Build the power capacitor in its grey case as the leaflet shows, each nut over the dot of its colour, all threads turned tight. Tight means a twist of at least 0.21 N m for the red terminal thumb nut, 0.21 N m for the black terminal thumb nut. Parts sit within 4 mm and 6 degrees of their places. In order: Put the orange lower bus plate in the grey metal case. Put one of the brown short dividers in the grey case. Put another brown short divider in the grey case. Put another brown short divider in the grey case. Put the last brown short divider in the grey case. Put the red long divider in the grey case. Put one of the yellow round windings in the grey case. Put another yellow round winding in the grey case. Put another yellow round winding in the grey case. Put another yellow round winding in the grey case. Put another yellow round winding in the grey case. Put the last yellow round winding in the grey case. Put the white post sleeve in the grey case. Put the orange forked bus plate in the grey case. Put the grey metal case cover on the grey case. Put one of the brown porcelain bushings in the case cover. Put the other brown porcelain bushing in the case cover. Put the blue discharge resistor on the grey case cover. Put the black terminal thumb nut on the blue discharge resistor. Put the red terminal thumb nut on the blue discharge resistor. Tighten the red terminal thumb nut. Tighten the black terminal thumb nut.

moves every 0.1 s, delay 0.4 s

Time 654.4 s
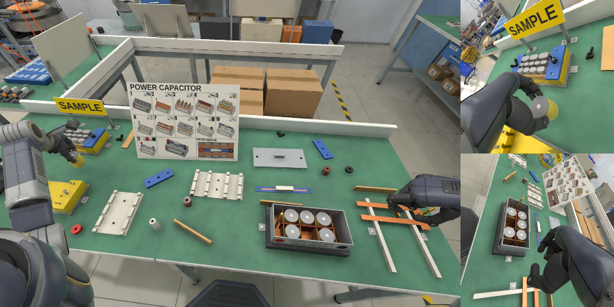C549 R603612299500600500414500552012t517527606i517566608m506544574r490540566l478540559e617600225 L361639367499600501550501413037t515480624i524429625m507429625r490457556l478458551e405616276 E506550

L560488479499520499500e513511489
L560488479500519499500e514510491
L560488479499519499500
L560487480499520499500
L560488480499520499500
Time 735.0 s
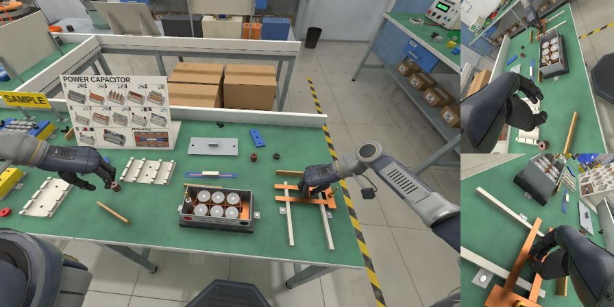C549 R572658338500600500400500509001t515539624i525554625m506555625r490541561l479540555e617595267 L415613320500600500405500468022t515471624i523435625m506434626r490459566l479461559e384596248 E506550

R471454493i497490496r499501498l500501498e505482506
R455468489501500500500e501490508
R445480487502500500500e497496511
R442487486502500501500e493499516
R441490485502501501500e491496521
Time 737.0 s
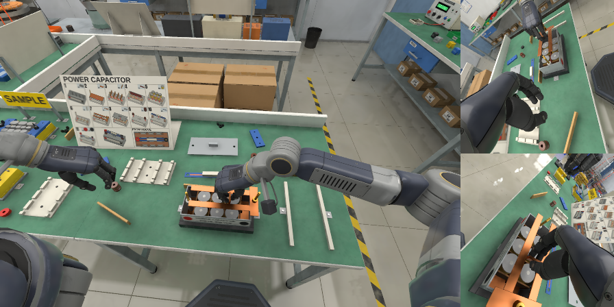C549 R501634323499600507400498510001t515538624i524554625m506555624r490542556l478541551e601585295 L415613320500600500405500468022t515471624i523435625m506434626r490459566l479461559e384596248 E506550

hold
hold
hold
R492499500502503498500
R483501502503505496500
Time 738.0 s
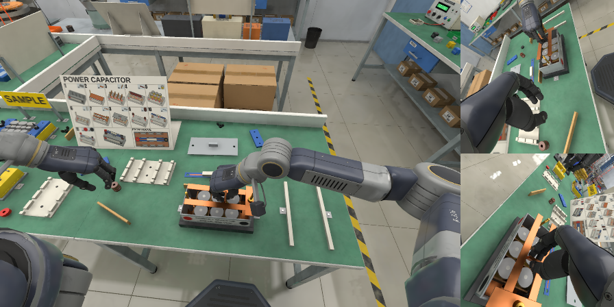C549 R496635324503599510401502515001t515538624i524554625m506555624r490542556l478541551e596584300 L415613320500600500405500468022t515471624i523435625m506434626r490459566l479461559e384596248 E506550

R505502496
R504501496499500499500
R503502497497500498500
R502504499495500497500
R502505500494499497500 L501499499
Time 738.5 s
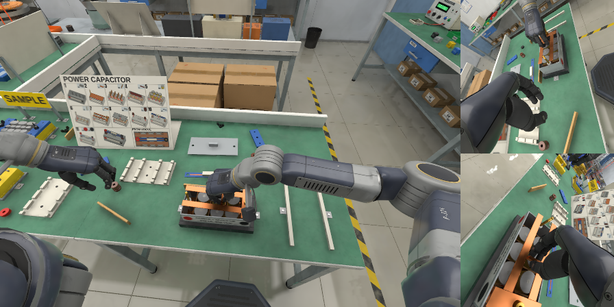C549 R495639323504599511401502517001t515538624i524554625m506555624r490542556l478541551e595585300 L415613320500600500405500468022t515471624i523435625m506434626r490459566l479461559e384596248 E506550

R502505501494499497500 L502499499500500500500
R501505501495500497500
R501505501497500497500
R500505500498500497500
R499505500499500497500
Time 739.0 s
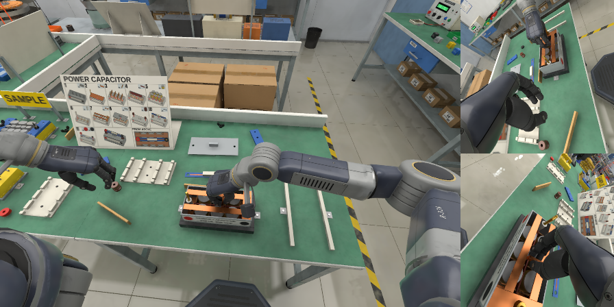C549 R496641323507600503401507516001t514539624i524554625m506555625r490542556l478541551e594585301 L416613320500600500405500468022t515471624i523435625m506434626r490459566l479461559e384596248 E506550

R499504500499500498500
R500502500500500499500
hold
hold
Rt502511496i498495498m500496498 L512505513500494500500t500503500i500497500m500497500
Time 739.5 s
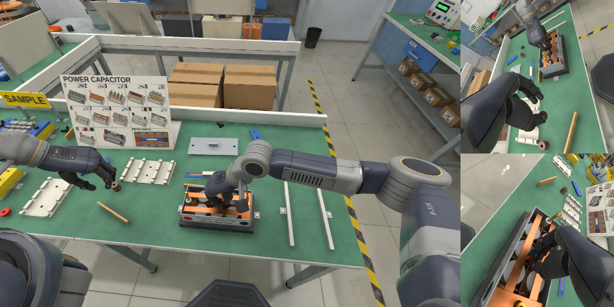C549 R495645323513599497402513515001t514539624i524554625m506555625r490542556l478541551e589585303 L415613320500600500405500468022t515471624i523435625m506434626r490459566l479461559e384596248 E506550

R501499500t500501500i500500501m500499500 L525511528500487500500
Rt500499500i500502500m500502500 L534515537500483500500
R501496499t500498500i501503500m500503500 L539517542500481500500e505507528
R500483499t500497499i500505499m500504499e500489504 L541518545501480500500e506505532
R500468499t500495499i500507499m500505500r500499502l500499501e501481506 L541518545501479500500
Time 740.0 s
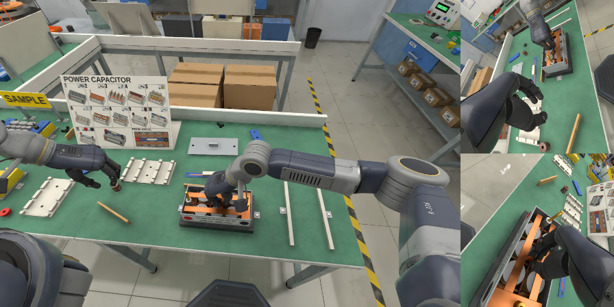C549 R495645324513599498402513515002t514537624i524554625m506555625r490542556l478541551e589585304 L420615327500600500409500459026t515473624i523433625m506432626r490459566l479461559e385598252 E506550

R503454498i500506500r501497503l501497503e504476505 L541518545501479500500
R509447496t501498500m500503501r500499506l501498505e508474502 L541518545501479500500
R529458492500503501500r500499504l500499503e526482488 L542518545501479500500
R549475489500506502500r500500504l500500502e544493471 L542518545502479501500
R560485487500506502500l500500502e552500458 L542518545502479501500
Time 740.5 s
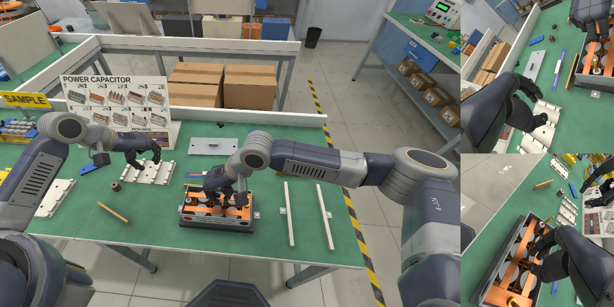C549 R495632323513599498402513515014t514532624i524561625m506561624r490541558l478540552e590578305 L441626351500600499430499428028t515474624i523432625m506431626r490459566l479461559e389601270 E506550

R563490485500506502500r500500502e550502449 L542518545501479500500
R563492485500507502500r500500502 L541518545501479500500
R561492485501507502500r500500502l501500502 L540518545502479500500
R561492485501506501500r500500502e530507433 L538520544502479500500
R561491486500506501500e523504432 L534522539501480500500
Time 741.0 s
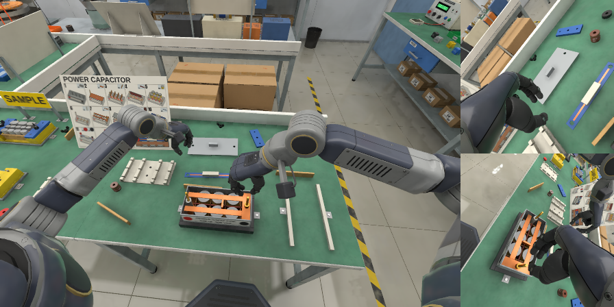C549 R520617318510599498403510524015t515532624i524562625m506562625r490540563l478539557e612573288 L463636376500600499463499407028t515474624i523432625m506431626r490459566l479461559e403601295 E506550

R562491486500506502500l500500501e513505434 L523524525501487501500
R562492486500506502500e507507435 L510524511
R561491485500506502500e500506442 L501515503
R560491486500506501500e497504448
R560491486500507501500e494502457
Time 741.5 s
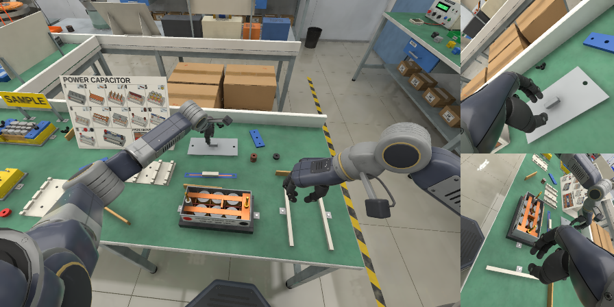C549 R553613310506600499407506536015t515532624i524562625m506562625r490540566l479539559e627577250 L482648397500600499496499400028t515474624i523432625m506431626r490459566l479461559e426600313 E506550

R561492487500507502500e493501464 L500500499
R561494487501506502500e492501472
R556499487501506501500e493501479
R537509491
R517518496499502500500
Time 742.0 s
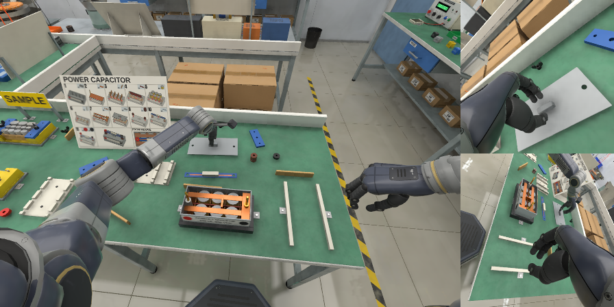C549 R586608303502600499412502547015t515532624i524562625m506562625r490540566l479539559e625579223 L482652399500600500497500400028t515474624i523432625m506431626r490459566l479461559e428600313 E506550

R505514499
hold
hold
hold
hold
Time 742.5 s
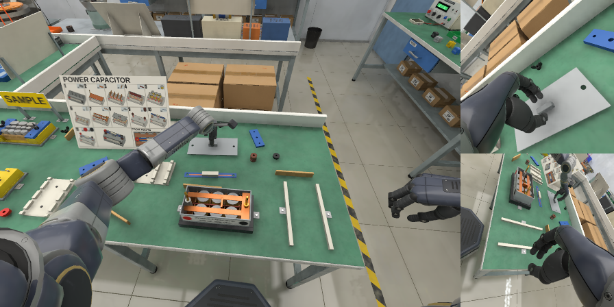C549 R603612299500600500415500552015t515532624i524562625m506562625r490540566l479539559e622582216 L482652399500600500497500400028t515474624i523432625m506431626r490459566l479461559e428601313 E506550

hold
R498499499
R497499499
hold
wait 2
L499505500t500495500i500505500m500506500
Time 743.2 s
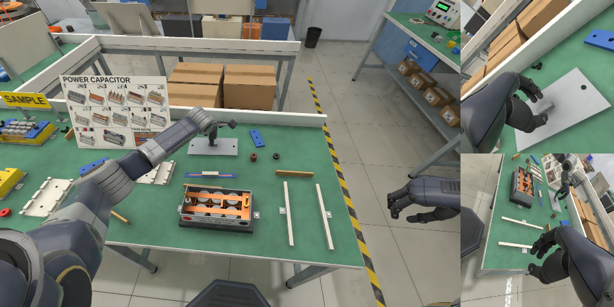C549 R603613299500600499415501552015t515532624i524562625m506562625r490540566l479539559e622583216 L482652399500600500497500400028t515474624i523432625m506431626r490459566l479461559e428601313 E506550

L499511500500500499500
L499513500t500495500i500505500m500506500
L499511500t500496500i500505500m500506500
L498507499t500496500i500505500m500506500
Lt499496500i500505500m500506500
Lt499496500i500505500m500506500
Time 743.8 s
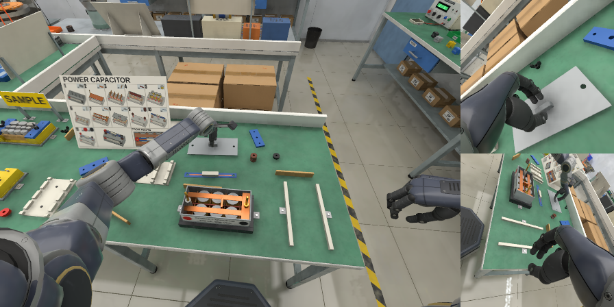C549 R603613299500600499415501552015t515532624i524562625m506562625r490540566l479539559e622583216 L482656399500600500497500400019t515470624i523436625m506436626r490459566l479461559e429602313 E506550

Lt499500500i500505500m500501499
Lt500499500i500502500m500502499
Lt501490497i499503498m500505497r500500499l500500499
Lt502482494i499506497m499509496r500500497l501500498
Lt502476491i498510496m499512495l501500497
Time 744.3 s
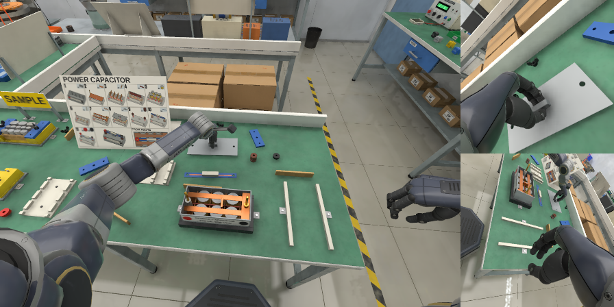C549 R603613299500600499415501552015t515532624i524562625m506562625r490540566l479539559e622583216 L482658399500600500497500400010t515467625i523442626m506442626r490459566l479461559e430603312 E506550

Lr500500497
Lt502479492r500500497l501499497
hold
Lt502478492r500500497l500500498
L500497499r500500497l500500498
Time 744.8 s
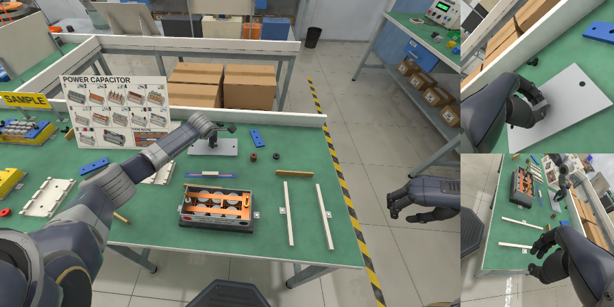C549 R603613299500600499415501552015t515532624i524562625m506562625r490540566l479539559e622583216 L482658399500600500497500400007t515465624i523444625m506444626r490460563l479461557e429603312 E506550

L500487498
L500474494r500499497l500499498e492492502
L501466480e484494497
L503464464500501500500e481500492
L504467453500502500500m499511494r499499499l500499499e481504488
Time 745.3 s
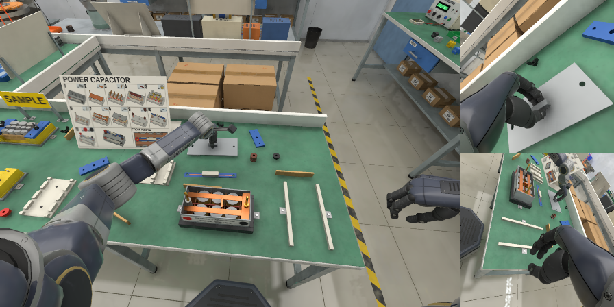C549 R603613299500600499415501552015t515532624i524562625m506562625r490540566l479539559e622583216 L483656399500600500497500400007t515465624i523443625m507444626r490460559l479460553e429602312 E506550

L505470449e483505487
L505471448499501500500e487505489
L505472448e490503492
L505472448499502500500e492501495
L505472448e495500497
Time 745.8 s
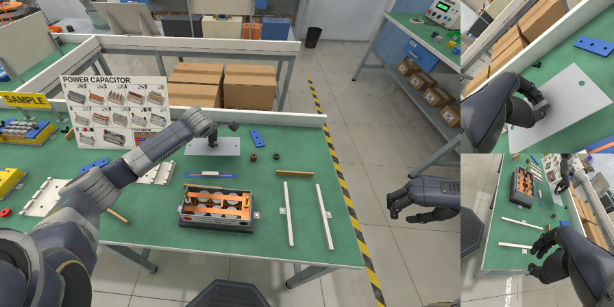C549 R603613299500600499415501552015t515532624i524562625m506562625r490540566l479539559e622583216 L485639380501600501495501400007t515465624i523443625m507444626r490458557l478459551e419603307 E506550

L505471448499501500500e500499501
L505471448499501500500e504497505
L506472447499502500500e508496508
L506476448e508489513
L505495453499501500500e499483513
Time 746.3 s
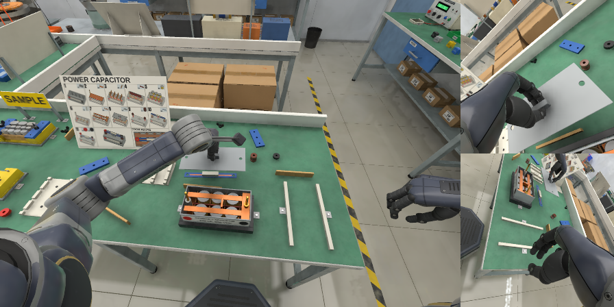C549 R603613299500600499415501552015t515532624i524562625m506562625r490540566l479539559e622583216 L487625354501600501493501400007t515465624i523443625m507444626r490458556l478459551e415604304 E506550

L504515461e492481509
R499499499 L501524476e489486502
L500523491499501500500e490496496
L499514498
hold
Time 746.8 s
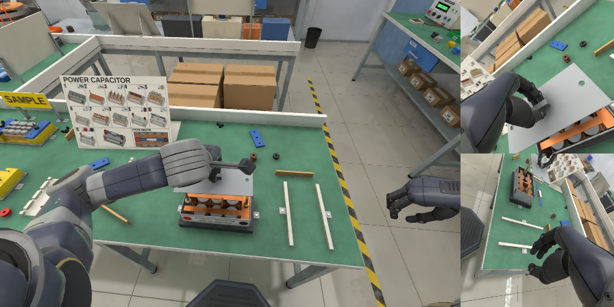C549 R603613300500600499415501552015t515532624i524562625m506562625r490540566l479539559e622583216 L490617328502600501491501400007t515465624i523443625m507444626r490458556l478459551e417600308 E506550

hold
hold
L500502498502500500500
L500506498503501501500
L499509498
L499510499501500500500
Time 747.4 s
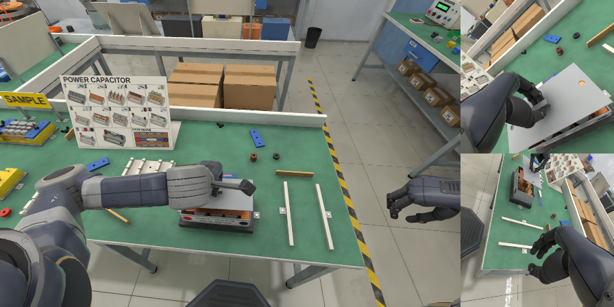C549 R603613299500600499415501552015t515532624i524562625m506562625r490540566l479539559e622583216 L491625324501600500490500400007t515465624i523443625m507444626r490458556l478459551e413597308 E506550

L499506499
hold
L499499499
hold
hold
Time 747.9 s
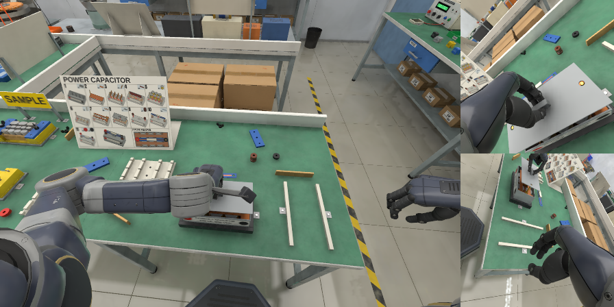C549 R603613299500600499415501552015t515532624i524562625m506562625r490540566l479539559e622583216 L491629324500600502490502401007t515465624i523443625m507444626r490458556l478459551e412598306 E506550

hold
hold
L498499499
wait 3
L499506499
L499514499
L499517499500501500500
L499515499e495501496
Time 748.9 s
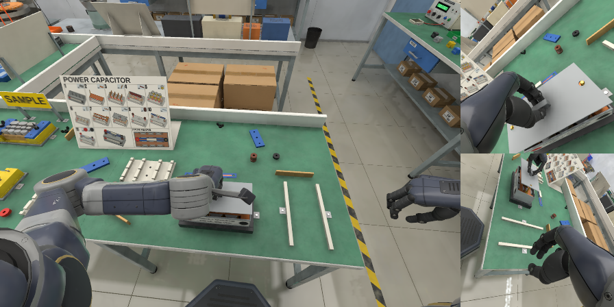C549 R603613299500600499415501552015t515532624i524562625m506562625r490540566l479539559e622583216 L490629324501600503490503401007t515465624i523443625m507444626r490458556l478459551e412598306 E506550

L499512499e497500498
L499508499
L499506499
L499505499
hold
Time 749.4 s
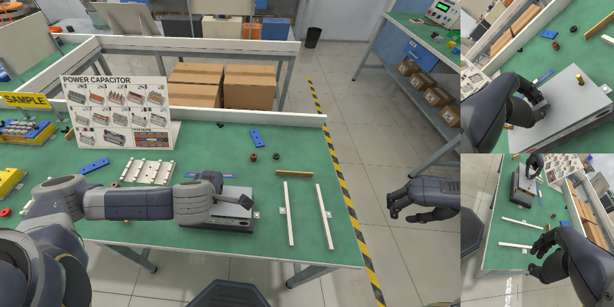C549 R603613299500600499415501552015t515532624i524562625m506562625r490540566l479539559e622583216 L490637324500600502489503401007t515465624i523443625m507444626r490458556l478459551e410600303 E506550

hold
hold
Lt501489496i499505498m499505497
L499499499t500499500i500500501m500501500
L499498499t500502500i500498500m500499500
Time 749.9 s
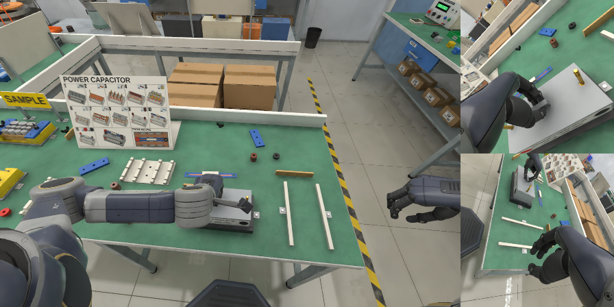C549 R603613300500600499415501552015t515532624i524562625m506562625r490540566l479539559e622583216 L490640324501600502489503401007t515465624i523443625m507444626r490458556l478459551e409600303 E506550

L499495499t500503500i500497500m500497500
L500483499t500503499i500496499m500496499
L501471502500501500500t500507500i500493500m500491500r500501502l500501502
L508467515500506500500t500514500i500485500m500484500r500500504l500501504e508484516
L517472529500511500500t500514500i500485500m500484500r500501503l500501503e508480518
L525492540499515500500r500501506l501501505e507485514
L528514547499518500500l501501504e507493508
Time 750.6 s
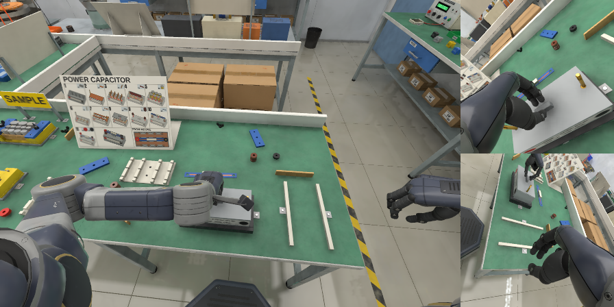C549 R603612300500600499415501552015t515532624i524562625m506562625r490540566l479539559e622583216 L491633324501600503488503401017t515470624i523438625m507438626r490458557l478459552e411599305 E506550

L528525549500519500500m500499500r500500504l501501504e509497507
L528527548500519500500r500500502e515497510
L528527548500519499500r500500502e519497512
L528527549501519499500e524497513
L528528549501519499500e531497514
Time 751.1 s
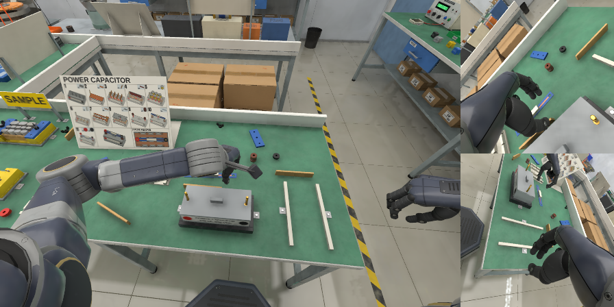C549 R603613299500600499415501552015t515532624i524562625m506562625r490540566l479539559e622583216 L504632346500600501460500408046t515483624i523423625m507422626r490460564l479461558e416592312 E506550

L527527546501518499500e537497514
L522523539501515499500
L517517530501511500500
L508510516501506500500
hold
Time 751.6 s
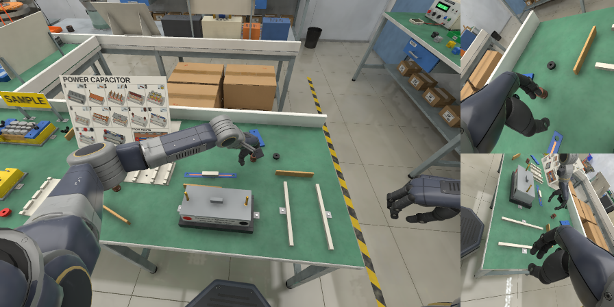C549 R603613299500600499415501552015t515532624i524562625m506562625r490540566l479539559e622583216 L521647373500600499431499428046t515484624i523423625m507422626r490460566l479461559e431590320 E506550

hold
hold
hold
hold
L500506500500501500500t500495500i500505500m500506500
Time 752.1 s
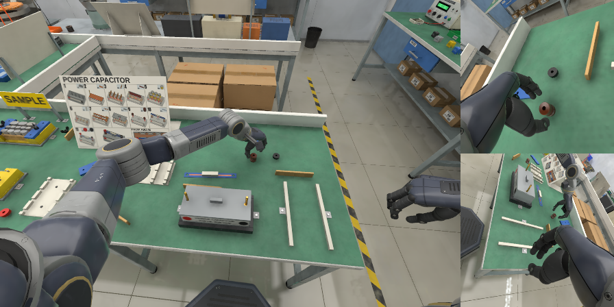C549 R603613299500600499415501552015t515532624i524562625m506562625r490540566l479539559e621583216 L525651381500600500423500436046t515484624i523423625m507422626r490460566l479461559e440590322 E506550

L500511501
L499512500i500505500m500506500
L499511499t500496500i500505500m500506500
L499507499i500505500m500506500
Lt500497500i500505500m500506500
Lt500496500i500505500m500506500
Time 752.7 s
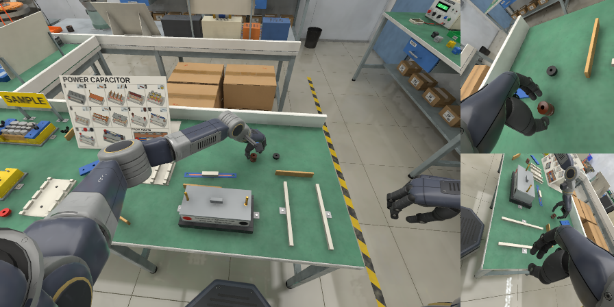C549 R603613299500600499415501552015t515532624i524562625m506562625r490540566l479539559e621583216 L526654382500600500423500437038t515480624i523427625m507428626r490460566l479461559e442592321 E506550

Lt500496500i500505500m500506500
Lt500496500i500505500m500506500
Lt500501500i500505500m500501499
Lt500497500i500502500m500503499
Lt500490498i500503499m499505498r500500498l500499499
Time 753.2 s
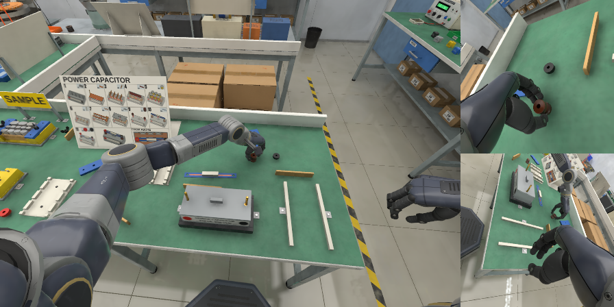C549 R603613299500600499415501552015t515532624i524562625m506562625r490540566l479539559e621583216 L526657382500600500423500437025t515475624i523435625m507436626r490460566l479461559e442593321 E506550

Lt501483496i499505498m499507497r500500497l501500497
Lt501486497m500506498
Lt501486497i499507498m500507498r500500497l501499497
Lt501487497r500500497l501500497
hold
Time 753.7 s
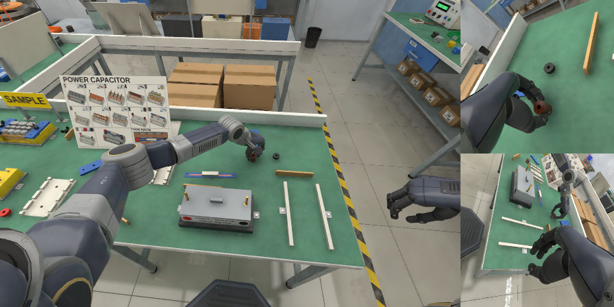C549 R603613299500600499415501552015t515532624i524562625m506562625r490540566l479539559e621583216 L526657382500600500423500436021t515475625i524438626m506439626r490460565l479461559e442593321 E506550

Lm500507497r500500497l500500498
hold
Lr500499497l500499498
hold
L499497499
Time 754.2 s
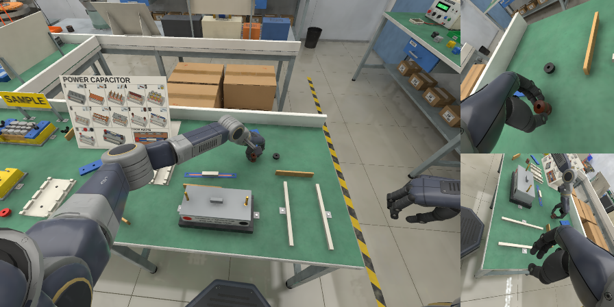C549 R603613299500600499415501552015t515532624i524562625m506562625r490540566l479539559e621583216 L526657382500600500423500436020t515474624i524438625m507439626r490460560l479461554e442593321 E506550

L498485497r500499498l500499499
L494472494500501500500e487487504
L480467482500507500500e469488499
L466469468500513500500t501486496r499498499l500499499e453495490
L459472460500517499500t501485496m499508497e448498484
L457474458500518500500t502483495i498508497
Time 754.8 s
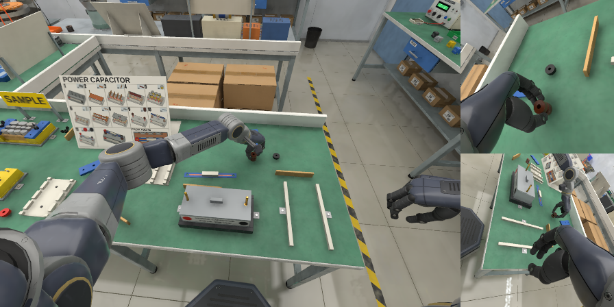C549 R603613299500600499415501552015t515532624i524562625m506562625r490540566l479539559e621583216 L525653381500600500423500437020t515474624i524438625m507439626r490459557l479459552e441592321 E506550

L457475458499517500500t502481495i498509497m499509496
L457476458499517500500
L457476457499517500500e460496471
L457476457499517500500t501482495e464494470
L457476458499518500500e467495468
